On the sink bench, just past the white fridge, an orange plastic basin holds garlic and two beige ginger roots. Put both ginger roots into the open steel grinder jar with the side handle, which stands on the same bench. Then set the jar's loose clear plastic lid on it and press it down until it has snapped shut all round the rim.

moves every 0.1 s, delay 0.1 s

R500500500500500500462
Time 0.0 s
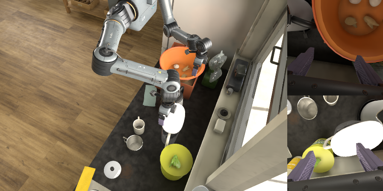C555 R527740381500600500547500588094e459648394 L588757479500600500547500588094e549732555

R502501507500498500500 L505494497499499498500
R506503517500496500500 L512485493498498495500
R512505529500493500500 L520474488496497492500
R517506539500490500500 L526464485494496489500
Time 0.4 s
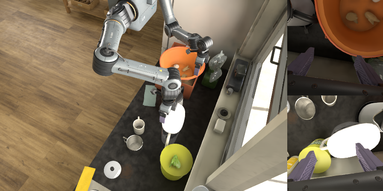C555 R528741385500600500544500590092e460648394 L590754478504600498545500589094e551731554

R519507545500489500500 L529457484494495487500
R518508548500489500500e527494501 L530455484494495486500
R518508548500489500500 L529454486494495486500
R519507547501489500500 L528453488495495487500
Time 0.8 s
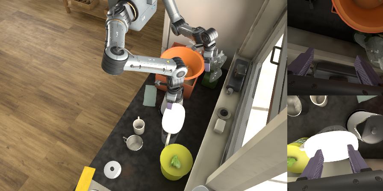C555 R537745406500600499527501596056e470646394 L604734470525596489538500592094e562725551

R519508547501488500500 L527452489495495486500
R518508547500488500500e538497507 L526451490495494486500
R518508548501489500500e541497510 L524450492495495486500
R519507547501489500500e541500512 L524449493496495486500
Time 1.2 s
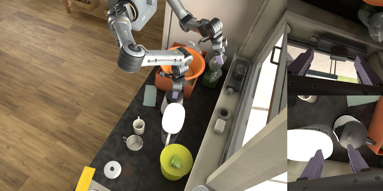C555 R546748427500600500509500600056e486645396 L616712465546588485530500595094e574715548

R519508548500488499500e542503515 L523449494496495486500
R519508547500488499500e543504519 L521448495496495486500
R518508547500489500500e543504522 L520447497497495485500
R519507547500489500500e542505524 L520447498497495485500
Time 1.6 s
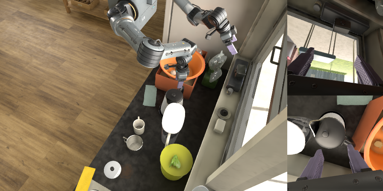C555 R554752449500600500491500600056e505646403 L625689463565574485523500597094e585701546

R519507547501489500500e540506527 L518447500497495486500
R519508548501488500500e540506532 L517446501497495486500
R518508547500488500500 L517446502498495485500
R518508547500489500500 L516445502498495485500
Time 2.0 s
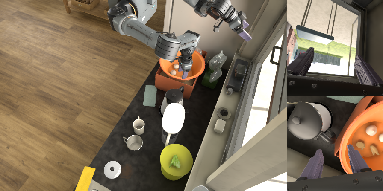C555 R563755470500600500474500596056e524649416 L633665462581557488515500599094e594684545

R519508547500489500500 L514446503498495485500
R519508548500489500500e530508541 L513446504499495486500
R518508547500488499500e526507541 L511454505499496488500
R518509546500488499500e523508542 L507466504499497491500
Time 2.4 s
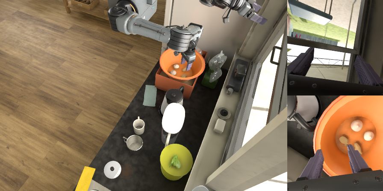C555 R572759491500600500458500591056e539653433 L640641464592538494507500600094e598667545

R518512546501489500500e520509544 L504481502500499495500
R518517544500489500500 L502492500500500498500
R515526539500489500500 L500499500
R512533532501489500500
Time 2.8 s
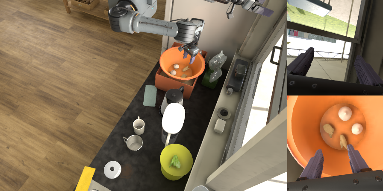C555 R580766511500600500442500582056e549658453 L641634465595532495505500600094e599660546

R508534520500490499500
R504527509500493499500
R501517502500496499500
hold
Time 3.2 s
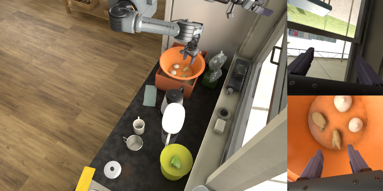C555 R583779518500600500432500573056e551667466 L641634465595532495505500600094e599660546

hold
hold
R500501500500501500500
R501508502500503500500e497514499
R502518503500505500500e495527501
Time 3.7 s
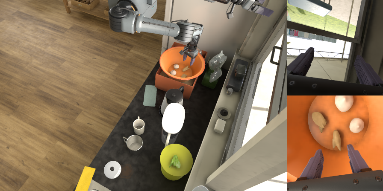C555 R583780518500600500432500573056e551669466 L641634465595532495505500600094e599660546

R501529502500508500500e492536503
R500535502500509500500e490539506
R499533500500506500500e489535505
R500526500e491526505
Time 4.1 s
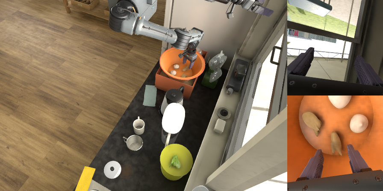C555 R583791519500600500440500580056e548683468 L641634465595532495505500600094e599660546

R500519499e493519505
R500513501500500500460e495513504
R500508500500500500460e497508502
R500505500500500500460
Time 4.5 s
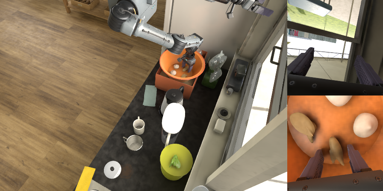C555 R583800519500600500442500581056e545692470 L641634465595532495505500600094e599660546

R501502499500500499460
R500501500500500500490
R500501500500500500490
R500501500500500500490
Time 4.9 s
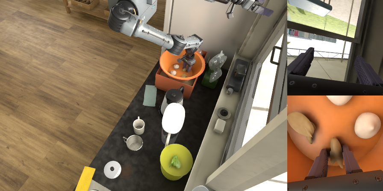C555 R583801519500600500442500581036e544694470 L641634465595532495505500600094e599660546

R500501500500500500490
hold
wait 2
R500488500
R500474500
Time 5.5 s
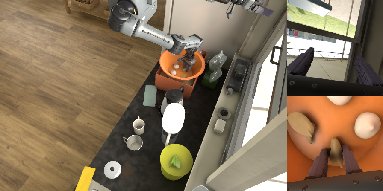C555 R583801519500600500442500581036e544694470 L641634465595532495505500600094e599660546

R500460499
R498451497
R494449490e505471475
R488453481e503465469
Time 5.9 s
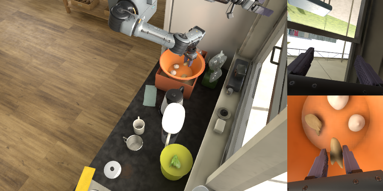C555 R582782518501600500442500581036e546686463 L641634465595532495505500600094e599660546

R481462471e498465462
R476471463e493463458
R472480458e487471456
R471486456e480483454
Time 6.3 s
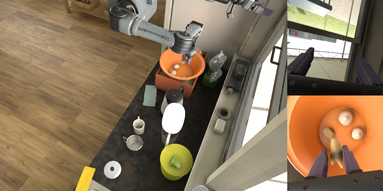C555 R574766505501600500442500581036e545670447 L641634465595532495505500600094e599660546

R469492455e475490454
R470496454e471492455
R470499454e469493459
R471500455e465494460
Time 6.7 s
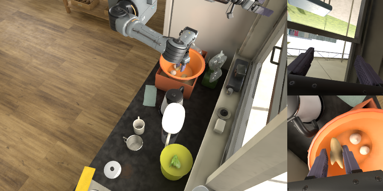C555 R560763485500600500442500581036e534664426 L641634465595532495505500600094e599660546

R470500455e461496462
R470501455e458494464
R470501455e454494466
R471500455e448499468
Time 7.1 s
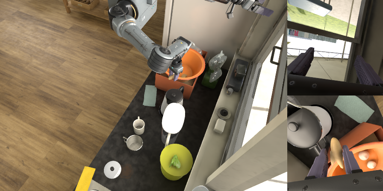C555 R547763465500600500442500581036e517662409 L641634465595532495505500600094e599660546

R470500454
R470500454
R471500454
R471500455
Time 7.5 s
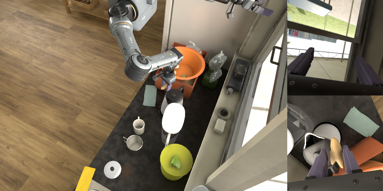C555 R535763447500600500442500581036e492661397 L641634465595532495505500600094e599660546

R471500455
R470501455
R470503455
R471506455
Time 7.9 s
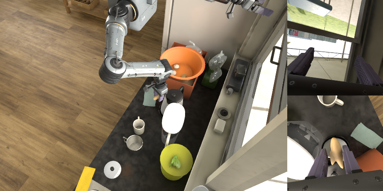C555 R520764425500600500442500581036e466660394 L641634465595532495505500600094e599660546

R471509455
R471512456
R472516457
R473519458
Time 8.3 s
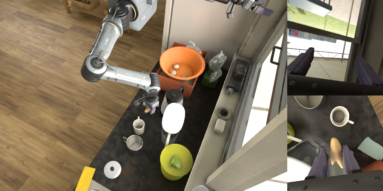C555 R506768405500600500442500581036e446661397 L641634465595532495505500600094e599660546

R473522460
R474526461
R475529462
R477531463
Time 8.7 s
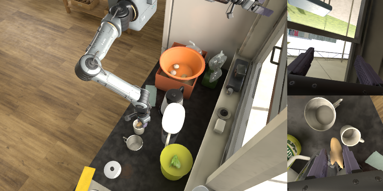C555 R496778389500600500442499581036e439662399 L641634465595532495505500600094e599660546

R478534466
R480534469
R484527476
R489518483
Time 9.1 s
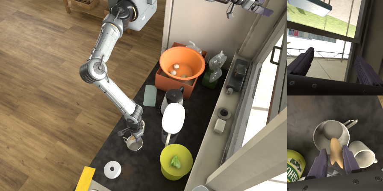C555 R486793374500600501442499581036e444666397 L641634465595532495505500600094e599660546

R495509492
hold
R500500500
hold
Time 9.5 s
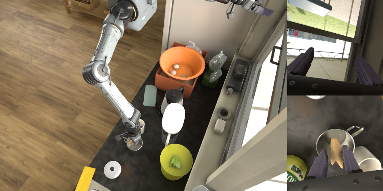C555 R483798369500600500442500581036e447668397 L641634465595532495505500600094e599660546

R500501500
R501510501
R502522502
R502534502
R500542501
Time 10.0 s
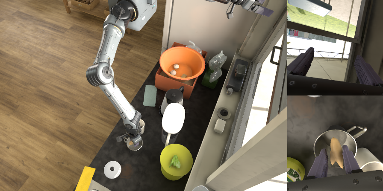C555 R483804370500600500442500581036e450671396 L641634465595532495505500600094e599660546

R500541501
R500534500
R500524499
R500515500500500500512
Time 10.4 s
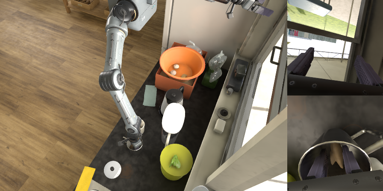C555 R483821370500600500442500581036e461683398 L641634465595532495505500600094e599660546

R500509499
R500505499
hold
hold
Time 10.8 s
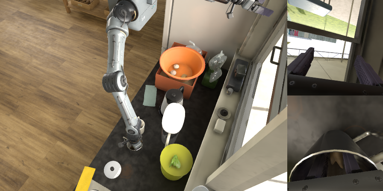C555 R483825370500600501442499581036e464688399 L641634465595532495505500600094e599660546

R500499500
hold
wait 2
R500488500
R500473500
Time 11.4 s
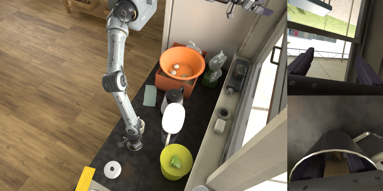C555 R483825370500600500442500581048e464688399 L641634465595532495505500600094e599660546

R500459498
R501451501
R502447504
R505447508500500500508
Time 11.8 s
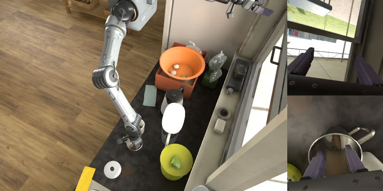C555 R483808370500600500442500581048e453674397 L641634465595532495505500600094e599660546

R511452516
R517457524
R522462531501498500500
R525467536501497500500
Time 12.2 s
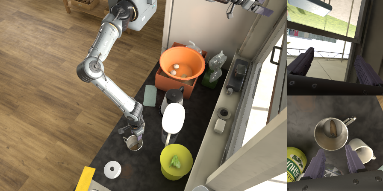C555 R488786377500600499442501581048e440664399 L641634465595532495505500600094e599660546

R527472539501497501500
R528475540501497501500
R529478541500497500500
R529481542500497500500
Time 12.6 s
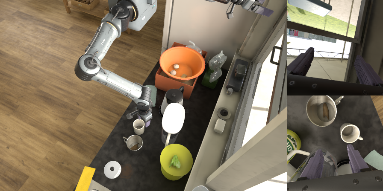C555 R500773393500600500438500579056e439662399 L641634465595532495505500600094e599660546

R531484543501497500500
R531487544501497500500
R531490544500497500500e539502492
R531493544500497500500
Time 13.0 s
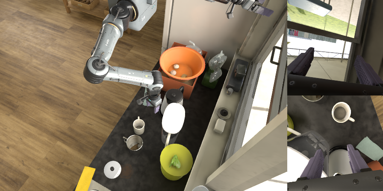C555 R513765412500600500435500576056e449664396 L641634465595532495505500600094e599660546

R532496544500497500500
R531499546501497501500
R531500546501497501500
R531500545500497500500e558505509
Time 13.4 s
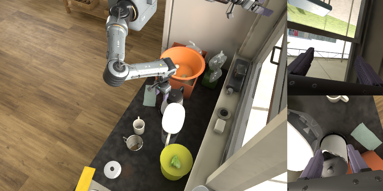C555 R526763429500600500432501573056e472666394 L641634465595532495505500600094e599660546

R532500545500497500500e561497513
R532499544500497500500e560496518
R531499544500497500500e558494523
R531500545501497500500e555494528
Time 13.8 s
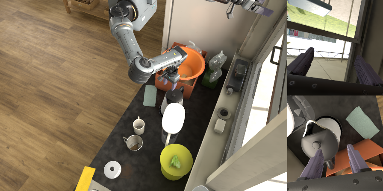C555 R542763452500600500428500569056e499667400 L641634465595532495505500600094e599660546

R532500545501497500500e551497532
R531500544500497500500
R531500545500497500500
R531501545e542494542
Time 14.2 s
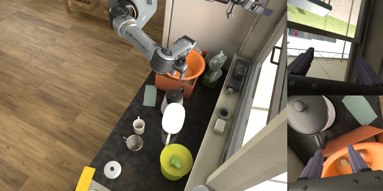C555 R556763471500600500425500566056e522666414 L641634465595532495505500600094e599660546

R531505544500499499500e539493545
R531510542500499499500e530505542
R526522538e523517540
R521531531e516521535
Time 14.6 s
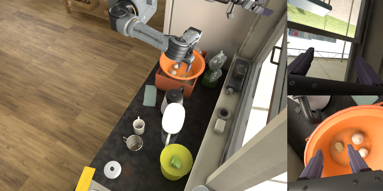C555 R570766491500600500423500564056e539666433 L641634465595532495505500600094e599660546

R512531518
R505525507e501520511
R502514500e498514502
hold
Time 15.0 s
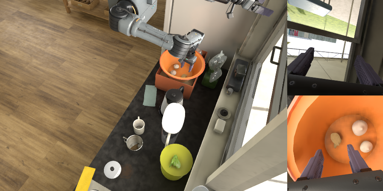C555 R576778500500600500423500564056e543675444 L641634465595532495505500600094e599660546

hold
hold
R499508503500498500500
R499518505500496500500
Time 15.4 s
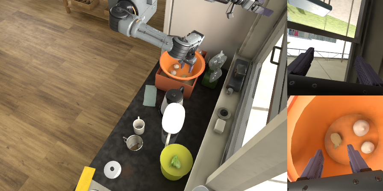C555 R577779500500600500423500564056e543676444 L641634465595532495505500600094e599660546

R499529505500493500500
R500536501500492500500
R500533501500495500500
R500526500
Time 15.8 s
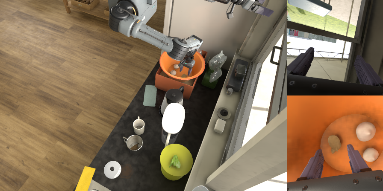C555 R576791501500600500418500557056e543683449 L641634465595532495505500600094e599660546

R500519500
R499514500500500499460
R500508500500500499460
R500504500500500500460
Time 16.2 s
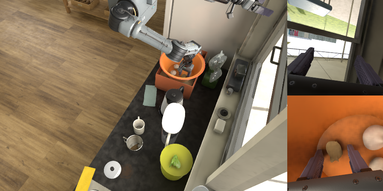C555 R576800502500600500417500556056e542689452 L641634465595532495505500600094e599660546

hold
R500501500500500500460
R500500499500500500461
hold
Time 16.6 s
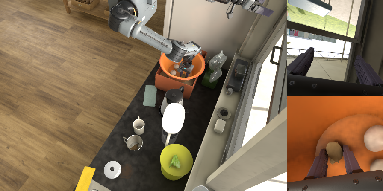C555 R576802502500600500417500556036e542689452 L641634465595532495505500600094e599660546

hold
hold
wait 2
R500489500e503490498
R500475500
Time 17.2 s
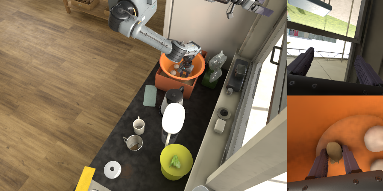C555 R576801501500600500417500556035e542689452 L641634465595532495505500600094e599660546

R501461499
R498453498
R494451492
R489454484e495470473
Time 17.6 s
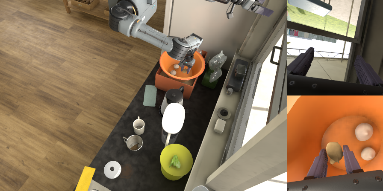C555 R576783501501600500417500556038e543680446 L641634465595532495505500600094e599660546

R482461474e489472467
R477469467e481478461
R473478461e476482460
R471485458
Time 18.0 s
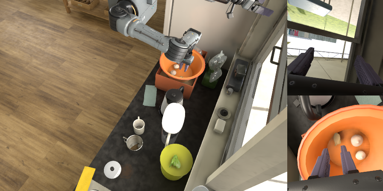C555 R567767488501600500417501556021e538668432 L641634465595532495505500600094e599660546

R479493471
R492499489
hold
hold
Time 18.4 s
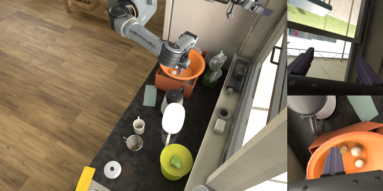C555 R560764478500600500417500556000e529664420 L641634465595532495505500600094e599660546

hold
R504500510500505500540
R507500520500511500540
R510500527500514500540
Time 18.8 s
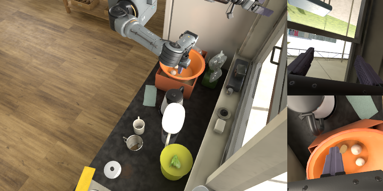C555 R561764481500600500420500560000e530665421 L641634465595532495505500600094e599660546

R511502530500516500540
R511507530500516500540
R510514528500516500533
R507522520500517500500
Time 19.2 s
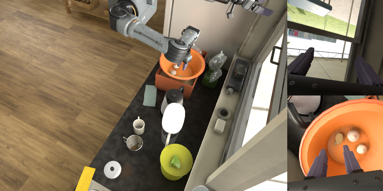C555 R566766494500600500437500577045e537669431 L641634465595532495505500600094e599660546

R504528512500517499500e504519514
R502526505500514499500
R501520502500510500500
R500512500500506500500
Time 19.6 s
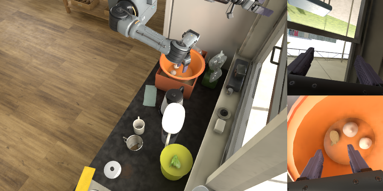C555 R568777499500600500456500590057e540677438 L641634465595532495505500600094e599660546

hold
hold
hold
hold
R500508500500500500490
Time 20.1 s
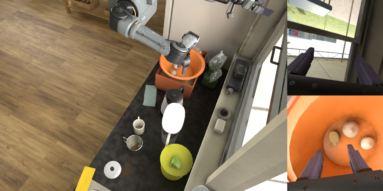C555 R568780499500600500460500591057e540680439 L641634465595532495505500600094e599660546

R500519499
R499530499
R499535499
R499532500
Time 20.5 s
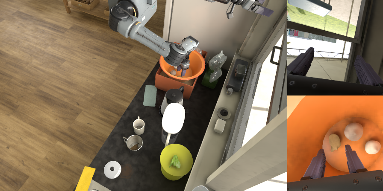C555 R568789498500600500460500591047e539684440 L641634465595532495505500600094e599660546

R500525500
R500518500e499507505
R500513500501500499460
R501508500500499500460
